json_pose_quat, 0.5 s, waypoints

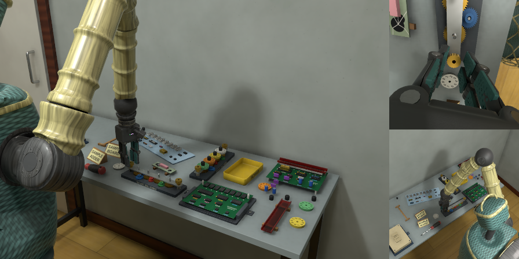R 541 -91 65, 1 1 -100, -92 39 -1, 28. Base. Camera -483 -908 715, 82 43 -38, 46 -89 0
{"arm": {"position": [0.541, -0.091, 0.065], "rotation": [0.007, -0.552, 0.834, 0.000], "gripper": 0.028}, "base": [0.000, 0.000, 0.000]}

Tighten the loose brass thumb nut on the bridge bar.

{"arm": {"position": [0.541, -0.093, 0.066], "rotation": [0.006, -0.906, 0.423, -0.002]}}
